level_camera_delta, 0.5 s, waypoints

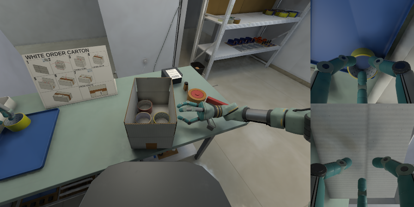R 122 448 380, -100 0 1, 1 -87 50, 44, tips 0 -30 147, 26 15 146, -26 15 147. L -683 449 340, 0 100 0, -40 0 -92, 27, tips 0 22 147, 19 -10 146, -19 -11 147. Base. Head 0 46. Camera 551, 0 72 69, 100 0 0

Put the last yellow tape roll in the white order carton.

R500500500t500500500i500500500m500500500 L503551496500500500490t500496500i497501500m503502500 B500500500 E501500
